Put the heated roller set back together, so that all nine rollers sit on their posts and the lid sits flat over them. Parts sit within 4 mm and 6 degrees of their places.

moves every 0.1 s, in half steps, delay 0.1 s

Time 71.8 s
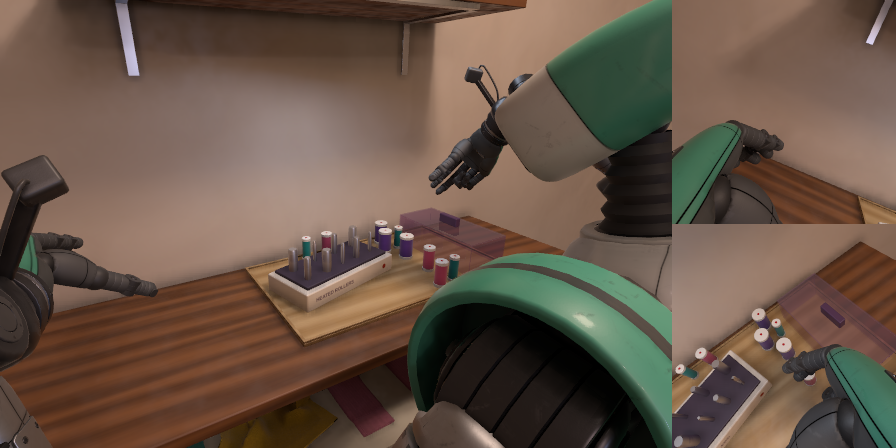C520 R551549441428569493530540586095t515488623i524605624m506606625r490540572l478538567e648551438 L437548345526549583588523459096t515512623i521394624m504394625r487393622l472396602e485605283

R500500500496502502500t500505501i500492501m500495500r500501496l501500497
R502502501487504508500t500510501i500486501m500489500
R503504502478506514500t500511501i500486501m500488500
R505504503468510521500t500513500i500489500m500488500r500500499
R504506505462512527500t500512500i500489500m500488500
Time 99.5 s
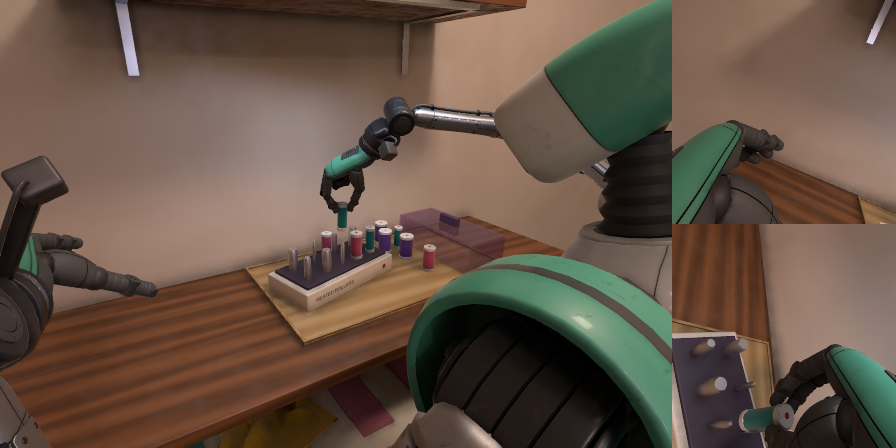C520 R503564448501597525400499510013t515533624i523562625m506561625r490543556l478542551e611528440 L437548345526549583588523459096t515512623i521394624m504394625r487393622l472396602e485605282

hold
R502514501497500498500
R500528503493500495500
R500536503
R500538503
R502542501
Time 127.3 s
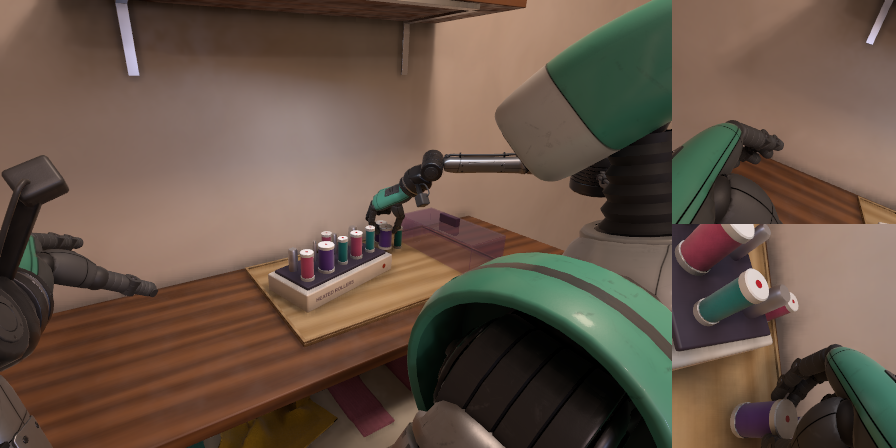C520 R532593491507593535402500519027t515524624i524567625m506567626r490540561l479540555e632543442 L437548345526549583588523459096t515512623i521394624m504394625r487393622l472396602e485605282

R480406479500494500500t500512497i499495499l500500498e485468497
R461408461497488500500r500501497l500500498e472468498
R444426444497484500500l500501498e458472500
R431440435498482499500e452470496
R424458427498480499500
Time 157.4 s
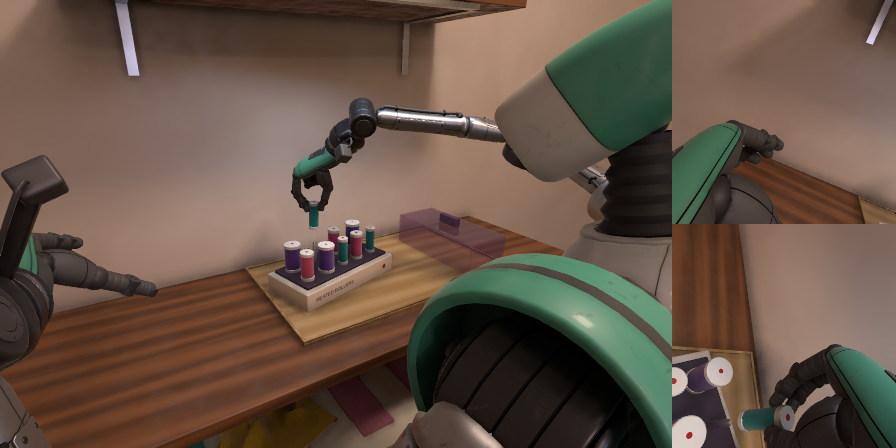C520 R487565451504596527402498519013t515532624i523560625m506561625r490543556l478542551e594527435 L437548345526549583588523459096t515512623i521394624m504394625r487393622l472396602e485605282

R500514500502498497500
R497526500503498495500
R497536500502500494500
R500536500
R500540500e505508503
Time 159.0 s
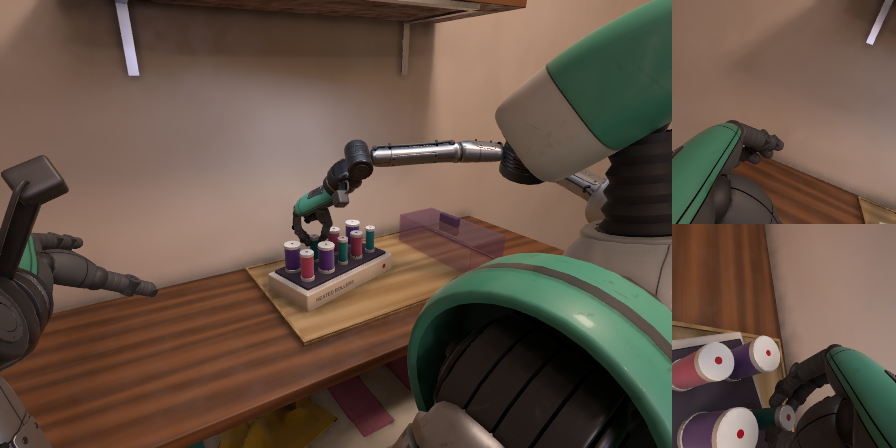C520 R487585451507596528402501518013t515532624i523560625m506561625r490543556l478542551e593534437 L437548345526549583588523459096t515512623i521394624m504394625r487393622l472396602e485605282

Rt500499500i500501500m500501500
Rt500499500i500502500m500502500
Rt500498500i500503500m500503500
Rt500498500i500503500m500503500
Rt500495500i500505500m500506500r500499504l500499503
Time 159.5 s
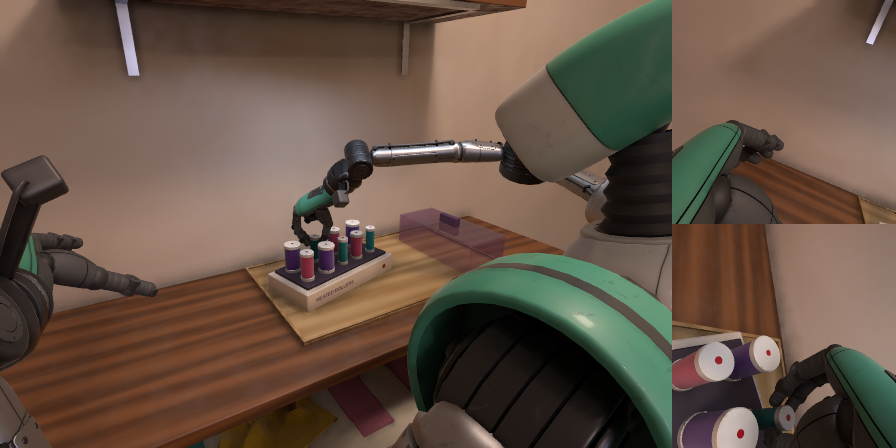C520 R487585451507596528402501518018t515529624i524563625m506563626r490543556l478542551e593534437 L437548345526549583588523459096t515512623i521394624m504394625r487393622l472396602e485605282

Rt500497500
Ri500503500r500498507l501498506
Rl501499503
Rr500500503l500500503
Rr500500502l500500502
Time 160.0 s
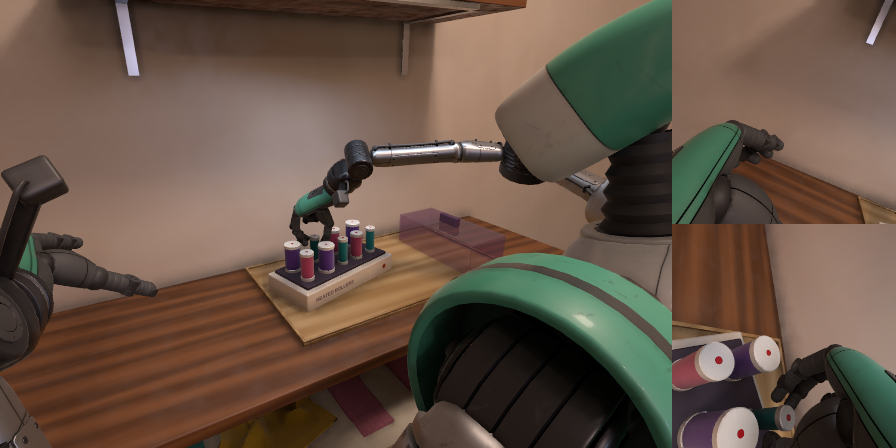C520 R487585451507596528402501518027t515526624i524567625m506569626r490541563l478540556e593534437 L437548345526549583588523459096t515512623i521394624m504394625r487393622l472396602e485605282

Rt500499501m501500500r500500502
hold
R500492500i500501500l501500501
R500478500r500499501
R508458503502498501500
R520440509502496501500l500499501e522472500
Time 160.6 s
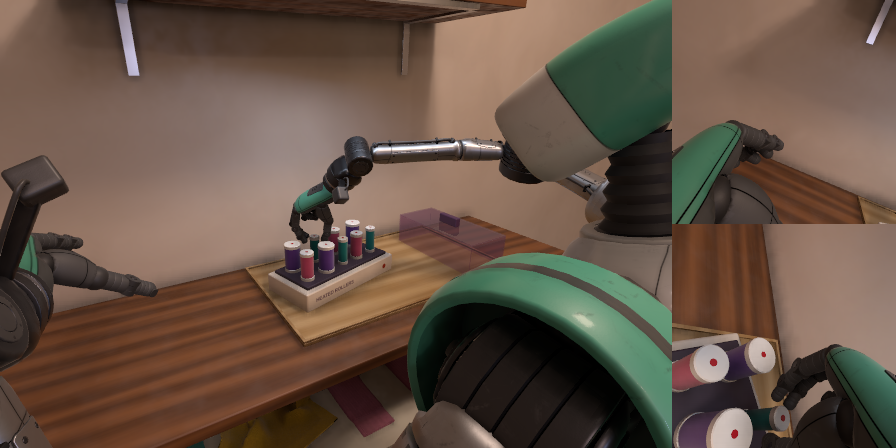C520 R487582451507596528402501518028t515525625i524568625m507569625r490540566l479540559e593533437 L437548345526549583588523459096t515512623i521394624m504394625r487393622l472396602e485605282

R545442519500490500500
R576458534500484500500
R598478544500478500500
R607486550502476501500
R607492550500476500500e606520516
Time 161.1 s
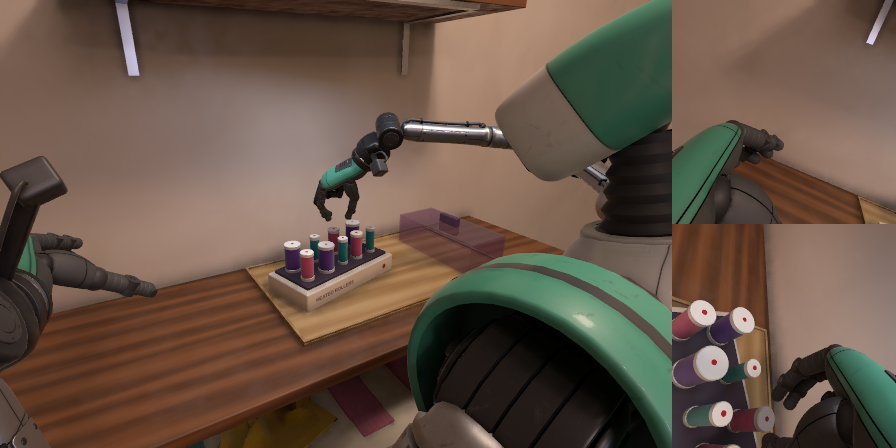C520 R506571460501595530400500504028t515525625i524568625m507569625r490540566l478539560e613532441 L437548345526549583588523459096t515512623i521394624m504394625r487393622l472396602e485605283

R606496547501476498500e603518506
R606496547501476498500
R606498547500476500500
R607502550500476500500
R607504550500476500500
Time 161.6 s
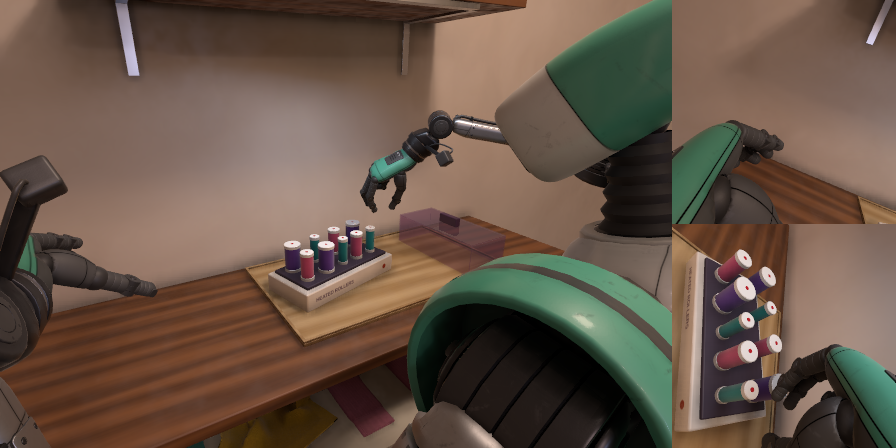C520 R533571471494595530402500483028t515525625i524568625m507569625r490540566l478539560e638539441 L437548345526549583588523459096t515512623i521394624m504394625r487393622l472396602e485605282

R605504549501476498500
R606504547501476498500e560518481
R606508547501476498500e553512481
R606510547500476500500
R600514546500476500500
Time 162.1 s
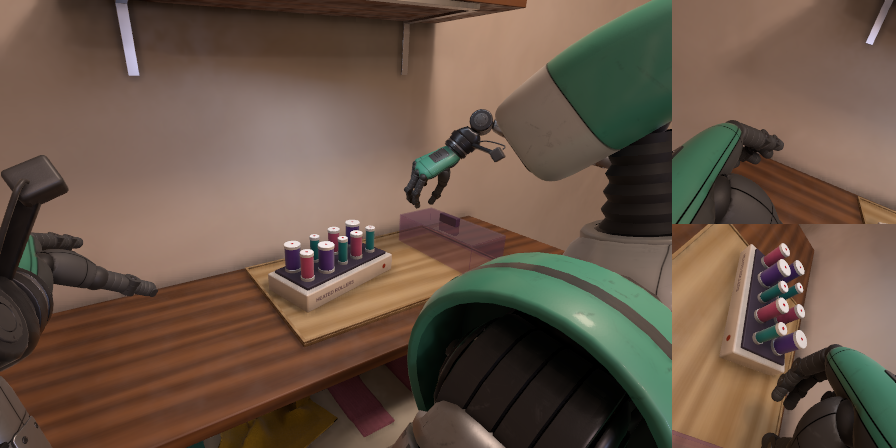C520 R559572483488595529407500462028t515525625i524568625m507569625r490540566l478539560e653545435 L437548345526549583588523459096t515512623i521394624m504394625r487393622l472396602e485605282

R588516542500478500500
R568520533501484498500
R544522521501490498500
R522516510
R509508504
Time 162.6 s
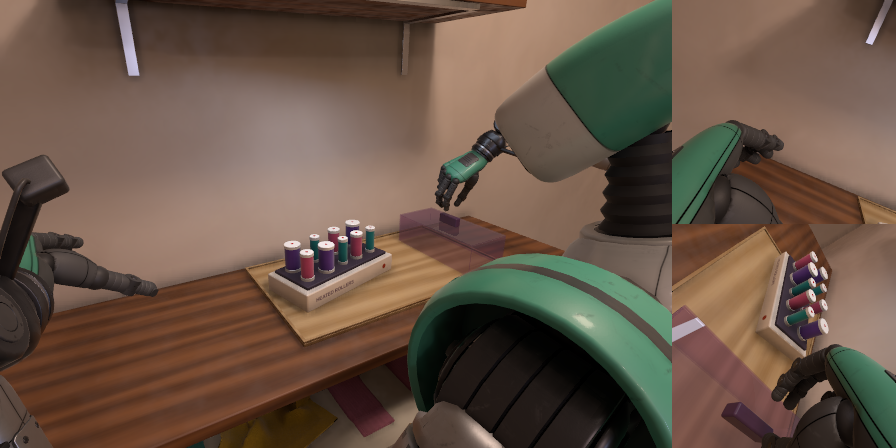C520 R575577489484595528413500451028t515525625i524568625m507569625r490540566l478539560e658547433 L437548345526549583588523459096t515512623i521394624m504394625r487393622l472396602e485605282

hold
hold
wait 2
R499510502500498500500t500502500i500498501m500498500
R498522503500496500500t501506499i500499500m500498499
R498534503500496500500t501510498i499497500m499495499r500501498l501501498
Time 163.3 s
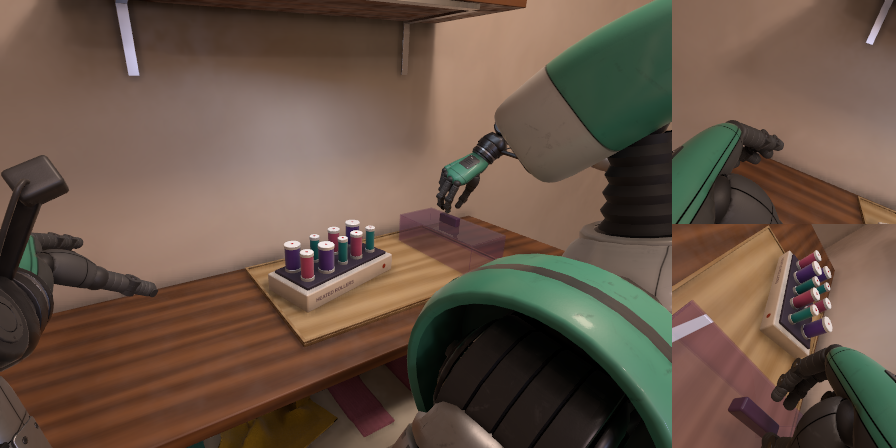C520 R575579490484595528413500450025t515527625i524567626m507567625r490540566l478539560e658548433 L437548345526549583588523459096t515512623i521394624m504394625r487393622l472396602e485605282

R497538500t500501500i500499500m500499500r500501500l501500500
R500534500r500500501
R501526498r500500501
R500514500
Rt500499500
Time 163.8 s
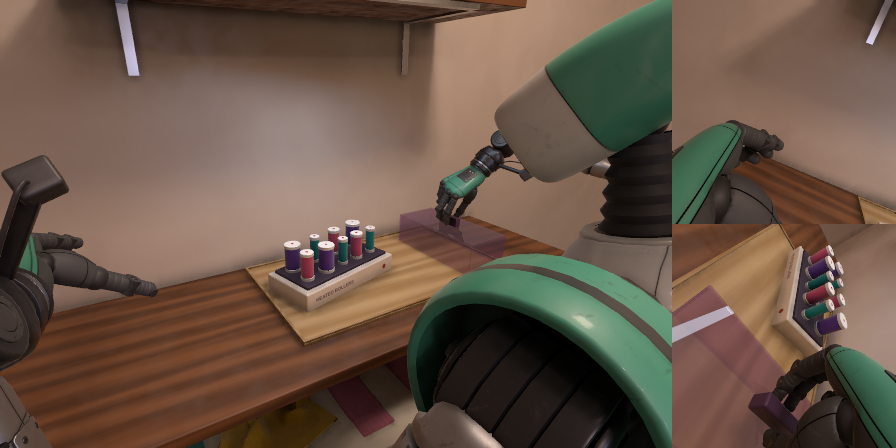C520 R574586490484595527414500449022t515528625i524566626m507566625r490540566l479539559e658549433 L437548345526549583588523459096t515512623i521394624m504394625r487393622l472396602e485605282

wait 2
Rt500506500i500495500m500495500
hold
Rt500506500i500495500m500495500
Rt500501500i500494500m500495500
Ri500495500m500495500
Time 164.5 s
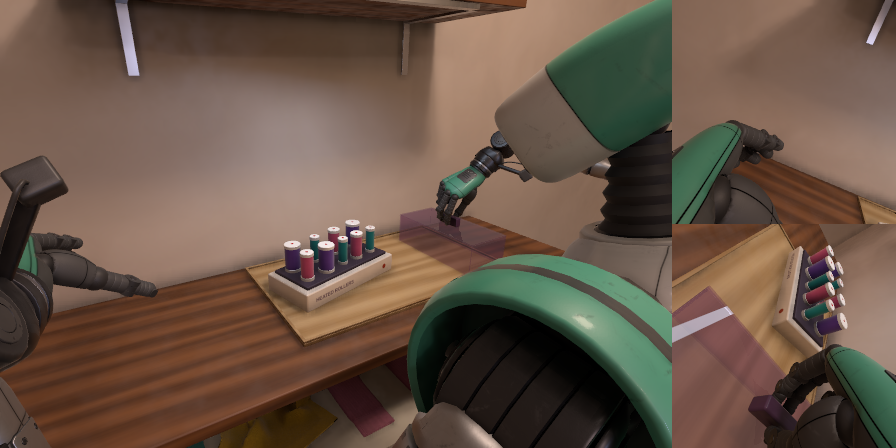C520 R574586490484595527414500449014t515532625i523561626m507561625r490540566l479539559e658549433 L437548344526549583588523459096t515512623i521394624m504394625r487393622l472396602e485605282

Ri500494500m500497500
Rt501509498i500498499m499499499
Rt502518495i499496498m499496498r500500498l500500498
Rt503525491i499493496m499493496r500500497l500500497
Ri498491497m500492496
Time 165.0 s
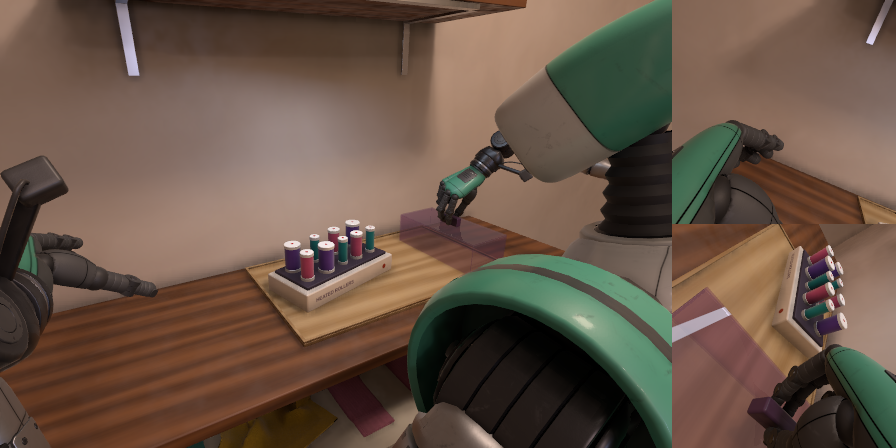C520 R574586490484595528414500449012t515531625i524558626m506559625r490540566l479539559e658549433 L437548345526549583588523459096t515512623i521394624m504394625r487393622l472396602e485605282

R500494500t502523492i498490497m500491496r500500497l501500497
R500480500t502522492i498490496r500500497
R498458499t502519494i499491497l501501498
R495436497500502500500t502520493i498490496r500500497l500500498
R482420487500508500500t502519494i498491497m499491496l500500498e492474504
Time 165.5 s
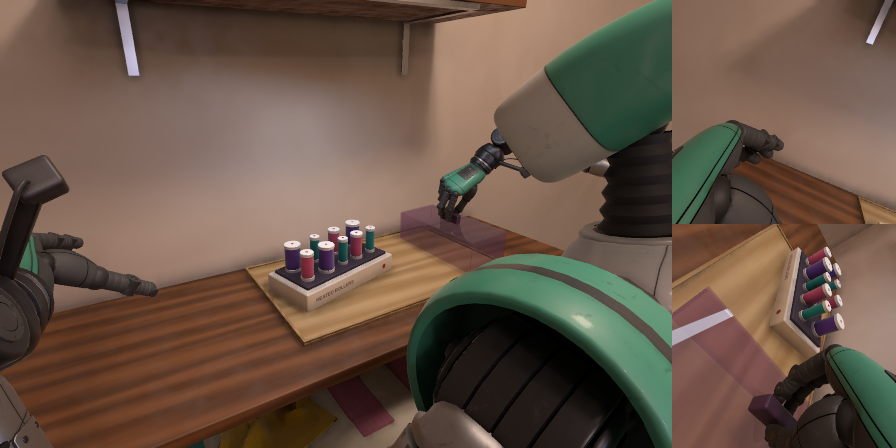C520 R574581490484595527414500449010t515533625i524559626m507559626r490540561l479540555e657548433 L437548345526549583588523459096t515512623i521394624m504394625r487393622l472396602e485605282

R463410479500518500500t502521493i498490497r500501497l500500498
R444412468500528500500t502522492i499489496m499490495l500501498
R430424461500534500500t502521492r500501498
R422438458500538500500r500501498l500501499
R419450458500540500500l500501499
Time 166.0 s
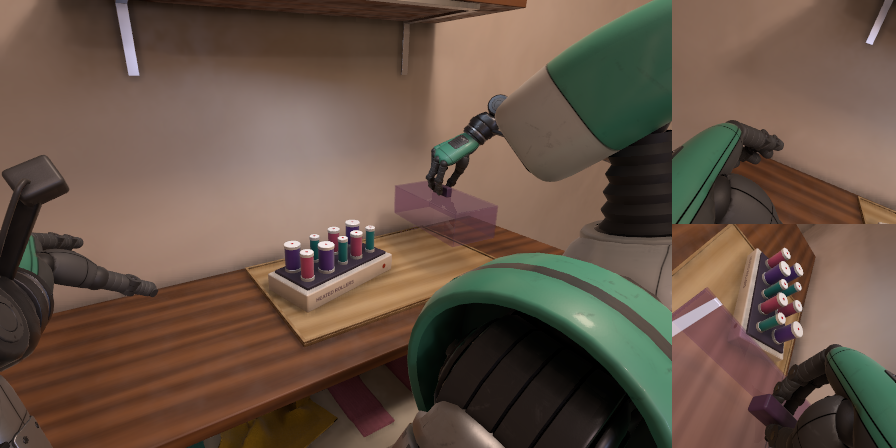C520 R562561484490595530405500468010t515533625i524559626m507559625r490541557l479540552e652541435 L437548345526549583588523459096t515512623i521394624m504394625r487393622l472396602e485605282

R418462457499540502500
R418468457500538503500r499502499l500501499
R419474458500538503500e453462508
R419476458500540500500
R419480458500540500500
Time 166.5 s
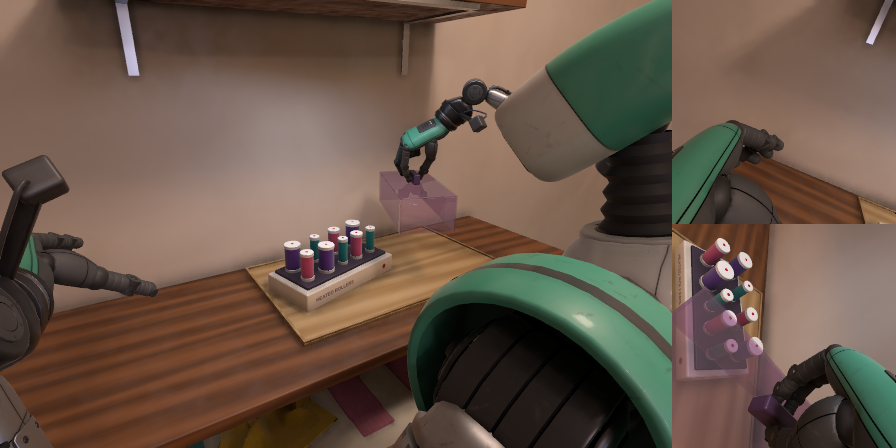C520 R542553474501595532400500502010t515533625i525558626m507559625r490543556l478542550e640533438 L437548345526549583588523459096t515512623i521394624m504394625r487393622l472396602e485605282

R419484458500540500500
R419488458499540502500
R419490458500540503500
R419494458502538501500e410458486
R419496458500538500500e406460478
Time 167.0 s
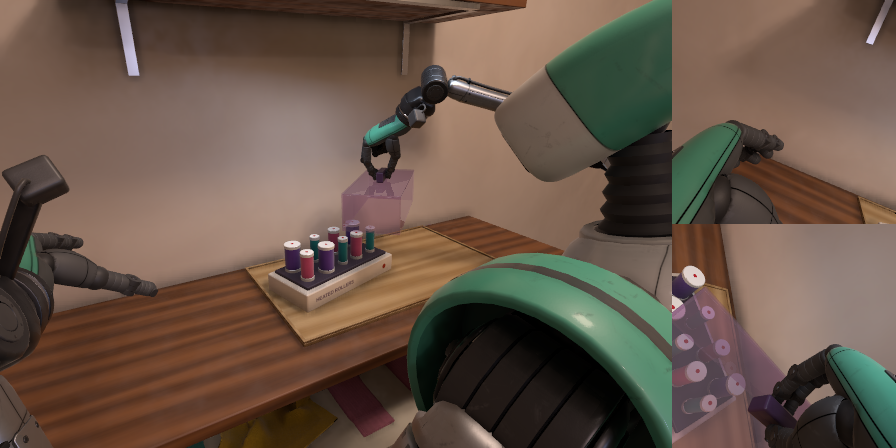C520 R521550464511595530407500536010t515533625i525558626m507559625r490543556l478542550e618523438 L437548345526549583588523459096t515512623i521394624m504394625r487393622l472396602e485605282

R422498458500538500500e405466472
R425504460500538500500e402476468
R434506466500534500500e409482466
R445510471500528500500e427492468
R459512479500520503500
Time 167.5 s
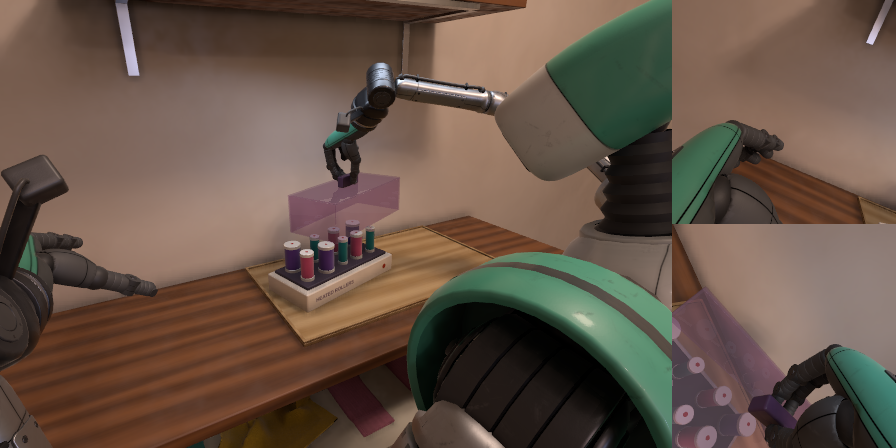C520 R503551455521595525423501563010t515533625i525558626m507559625r490543556l478542550e595517431 L437548345526549583588523459096t515512623i521394624m504394625r487393622l472396602e485605282

R471514485502514501500
R486512492
R495506497500502500500
hold
hold
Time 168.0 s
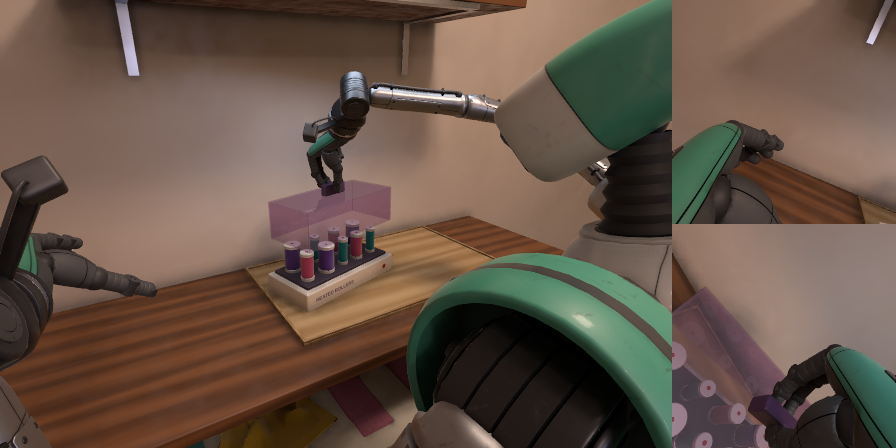C520 R497554452523595523428500570010t515533625i525558626m507559625r490543556l478542550e589518429 L437548345526549583588523459096t515512623i521394624m504394625r487393622l472396602e485605282

hold
hold
R499510502502504501500
R497524505504508501500
R496538502
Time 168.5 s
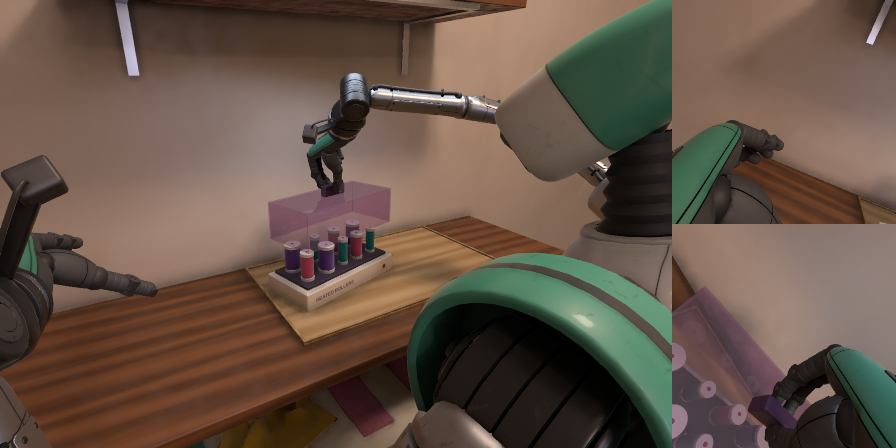C520 R497556453522595523430499571010t515533625i525558626m507559625r490543556l478542550e589518429 L437548345526549583588523459096t515512623i521394624m504394625r487393622l472396602e485605282

R497544500
R500548500
R502548501e504512508
R501544498
R501536498
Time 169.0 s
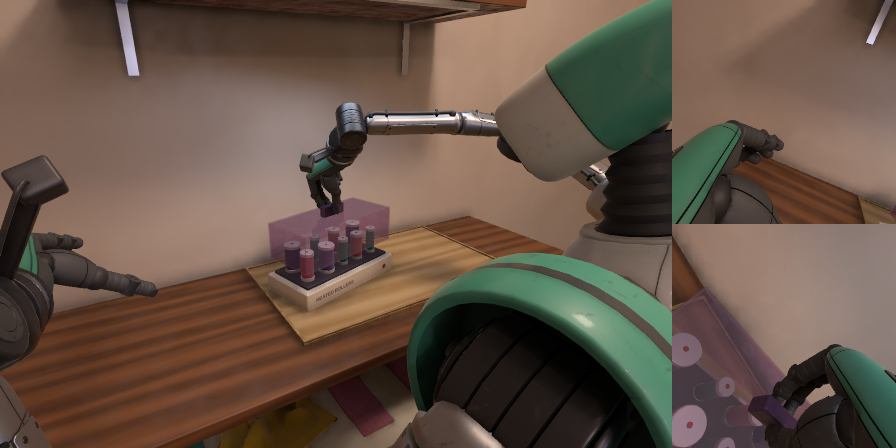C520 R497568453523594524431498572010t515533625i525558626m507559625r490543556l478542550e589522431 L437548345526549583588523459096t515512623i521394624m504394625r487393622l472396602e485605282

R500526500
R500518500
hold
hold
Rt503521492i497489495
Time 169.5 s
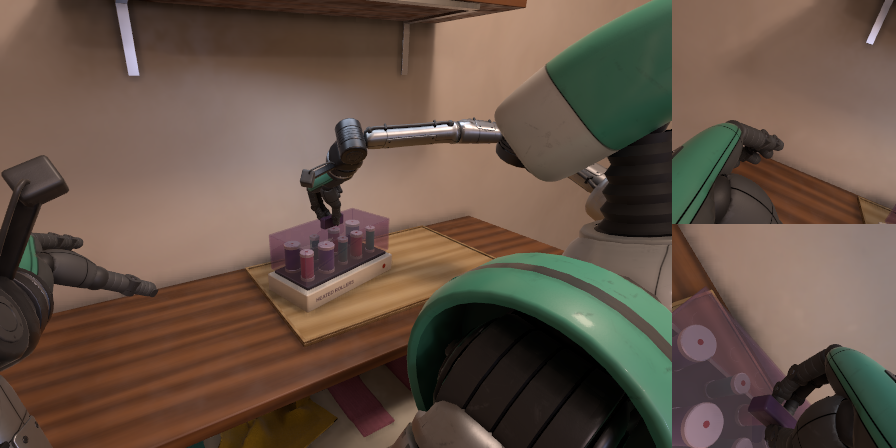C520 R497573453523594524431499572010t515533625i525558626m507559625r490543556l478542550e589524432 L437548345526549583588523459096t515512623i521394624m504394625r487393622l472396602e485605282

hold
hold
hold
hold
hold
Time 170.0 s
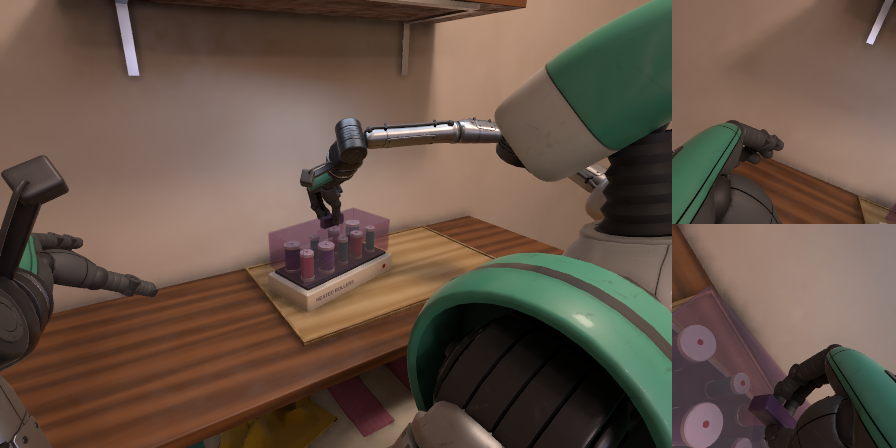C520 R497573453523594524431499572010t515533624i524559625m507559625r490543556l478542550e589524432 L437548345526549583588523459096t515512623i521394624m504394625r487393622l472396602e485605282

hold
R501496498501500498500
R501496498502498497500
hold
R501498498501498498500
hold
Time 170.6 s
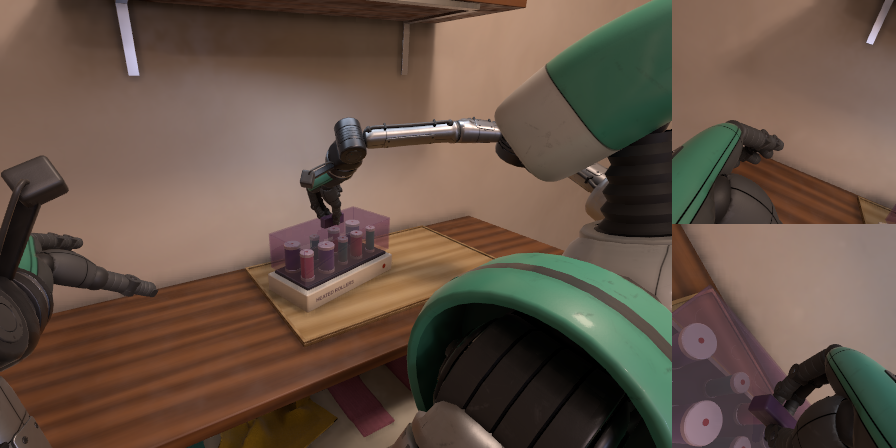C520 R497573453524594525430499571010t515533624i524559625m507559625r490543556l478542550e588524431 L437548345526549583588523459096t515512623i521394624m504394625r487393622l472396602e485605282

hold
hold
R498502499500498500500
R498508499500496497500
R500512500
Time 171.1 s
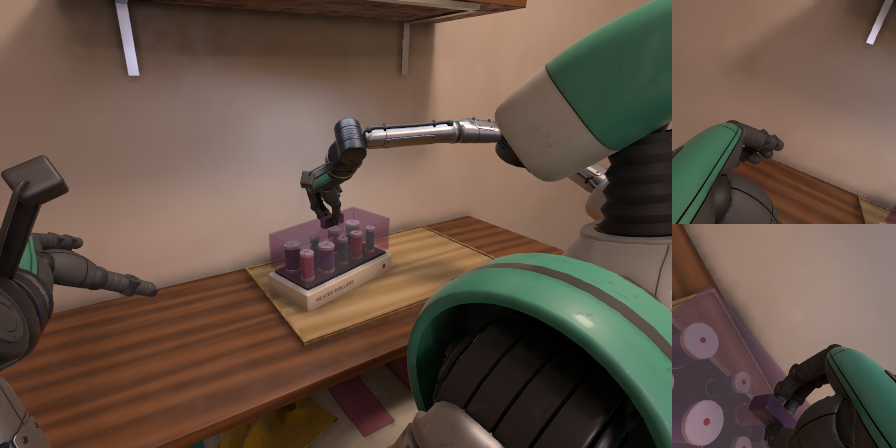C520 R497573453524594526429499571010t515533624i524559625m507559625r490543556l478542550e588524431 L437548345526549583588523459096t515512623i521394624m504394625r487393622l472396602e485605282

R500512500
R500512500t501521493
R500510500
R501506498
hold
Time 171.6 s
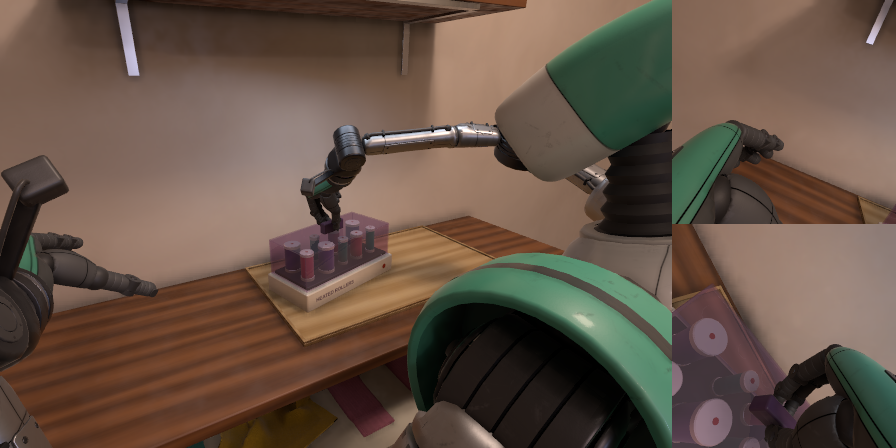C520 R497576453525593526429500570010t515533625i523559625m507559625r490543556l478542550e588526432 L437548345526549583588523459096t515512623i521394624m504394625r487393622l472396602e485605282

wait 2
R500504503t501511497i499495499m500495498
Rt500501500i500500501m500500501
Rt500499500i500501500m500501500
Rt500499500i500502500m500502500
R502504501t500499499i500503499m500502499
Rt500498500i500504500m500503500
Rt500492499i500512500m500508500r500498504l500499503
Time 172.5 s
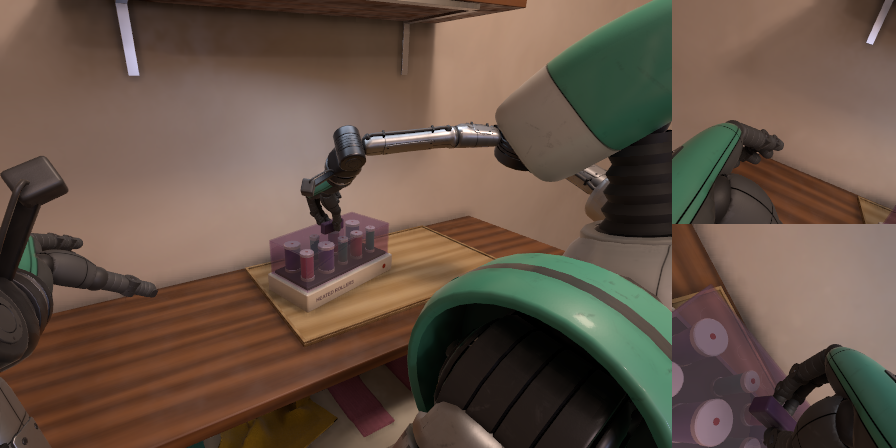C520 R497576453525593526428500570014t515530625i523559625m507561625r490543556l478542550e588526432 L437548344526549583588523459096t515512623i521394624m504394625r487393622l472396602e485605282

Rt500488499i500519500m500513500r500499504
Rt500486500i500526500m500516500r500498507l501498506
Ri500523500r500500504l501499503
Ri501517499r500500504
Ri501508500r500500502l500500502
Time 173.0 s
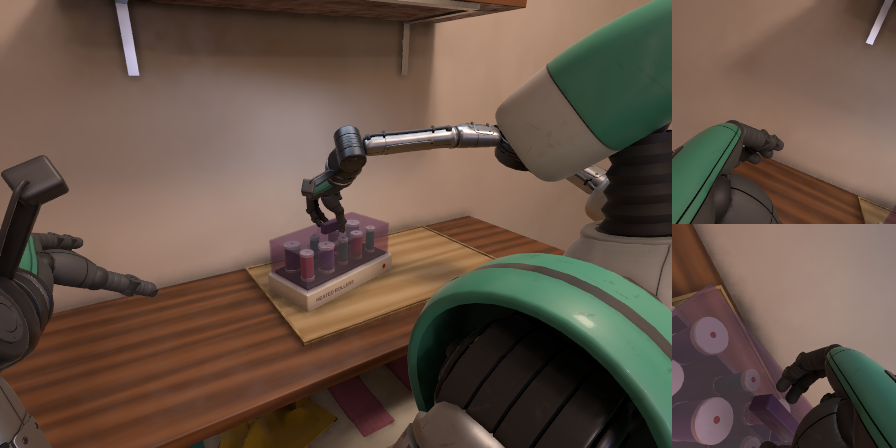C520 R497576453525593526428500570049t514516625i523584624m507578625r490541562l478540556e588526432 L437548345526549583588523459096t515512623i521394624m504394625r487393622l472396602e485605283

Ri501502500r500500502l500500503
R500500500i501498501r500500502l500500502
Ri501496501l500500502
Ri501494501r500499501l501500501
Ri501492501
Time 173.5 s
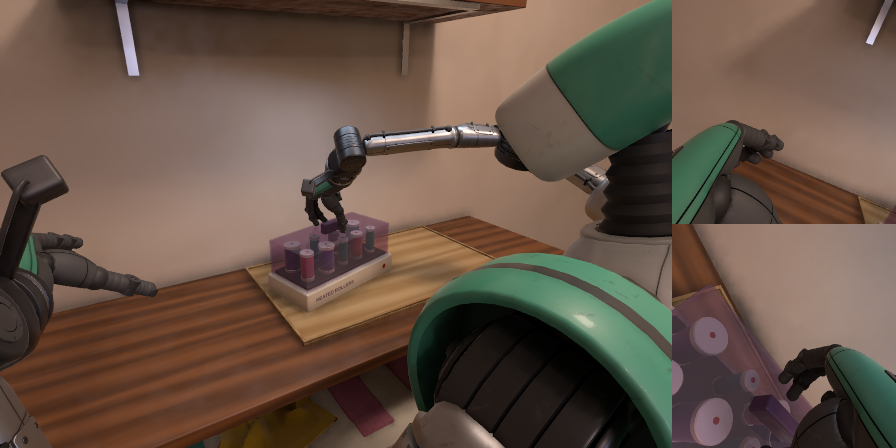C520 R497576453525593526429500570055t514514625i524590625m507579625r490541565l478540559e588526432 L437548345526549583588523459096t515512623i521394624m504394625r487393622l472396602e485605282

Ri501491501r500499501
R501494498i500491501
R501480498i500491500
R508458499e509478494
R524434497i500499500e522468496
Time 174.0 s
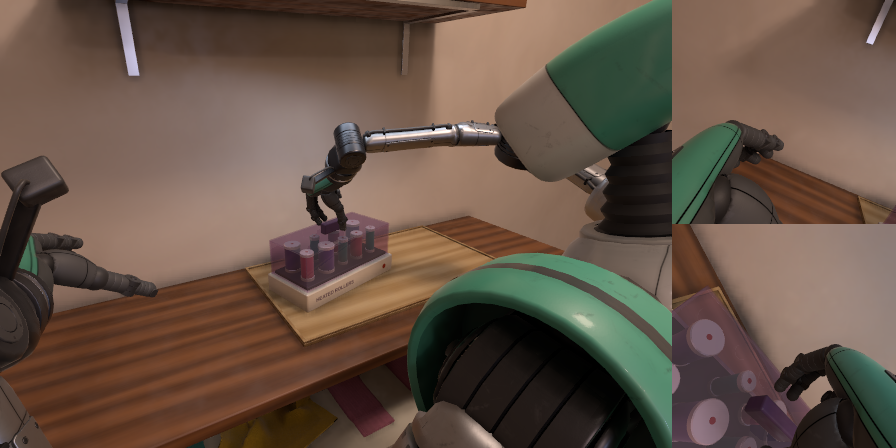C520 R497574453525593526428500570050t514514625i524579626m507579625r490540566l479540559e588525432 L437548345526549583588523459096t515512623i521394624m504394625r487393622l472396602e485605282

R552426492e548464504
R583436490e576468514
R606452488
R616466488
R612474486
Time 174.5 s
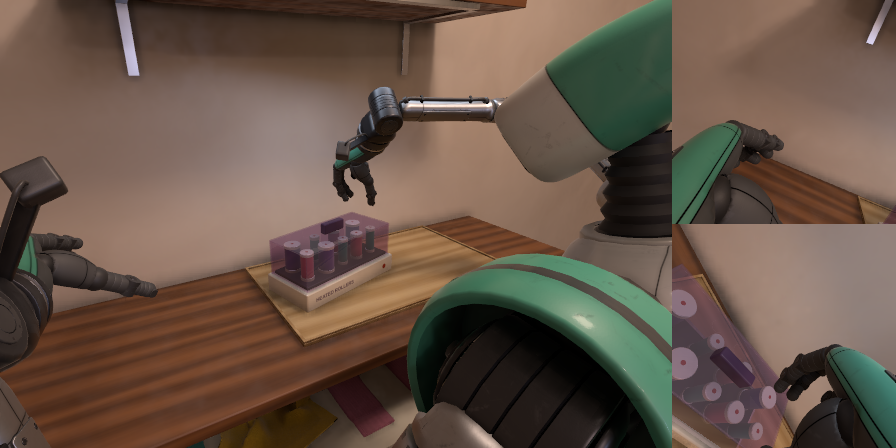C520 R515559450525593526428499570050t514514625i524579626m507579625r490540566l479540559e602518434 L437548345526549583588523459096t515512623i521394624m504394625r487393622l472396602e485605283

R605482486
R588488489
R565494491
R538498495e536500498
hold
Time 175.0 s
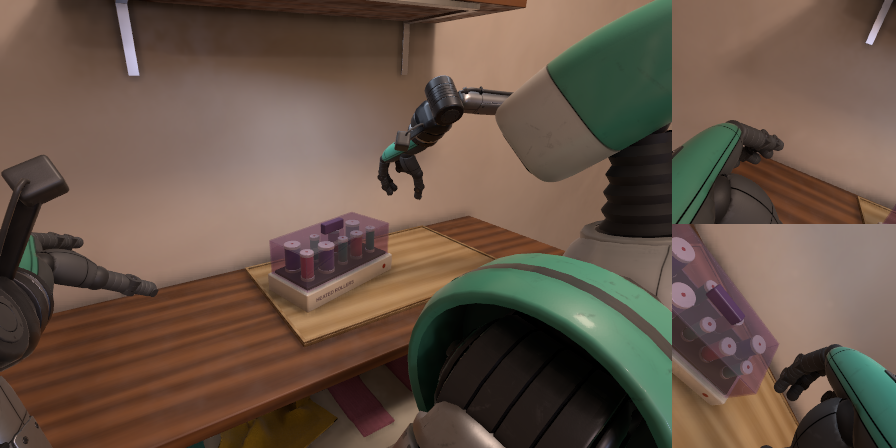C520 R536556447524593526428500570050t514514625i524579626m507579625r490540566l479540559e625519436 L437548345526549583588523459096t515512623i521394624m504394625r487393622l472396602e485605283

hold
R500500500
hold
hold
hold
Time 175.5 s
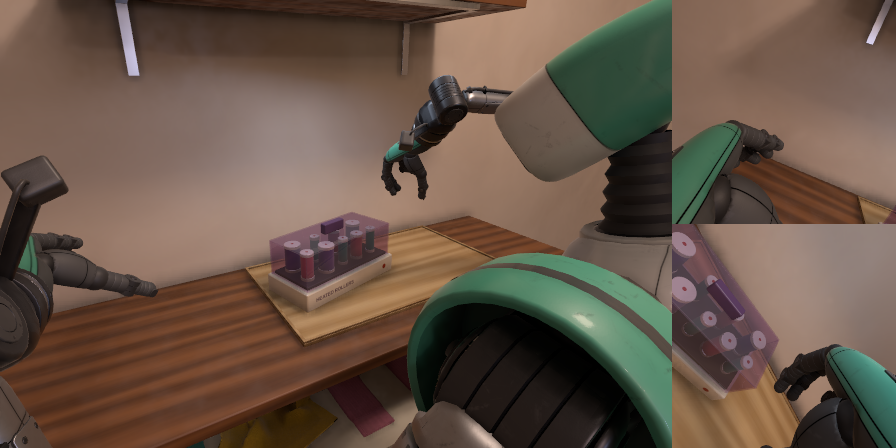C520 R537555447525593525428500570050t514514625i524579626m507579625r490540566l479540559e626518436 L437548345526549583588523459096t515512623i521394624m504394625r487393622l472396602e485605283

hold
hold
hold
hold
hold
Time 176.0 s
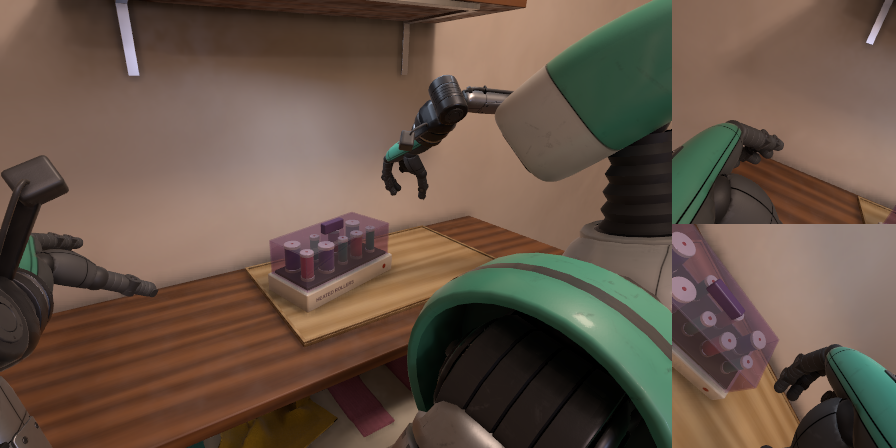C520 R537555447525593525429500570050t514514625i524579626m507579625r490540566l479540559e626518436 L437548345526549583588523459096t515512623i521394624m504394625r487393622l472396602e485605283

done
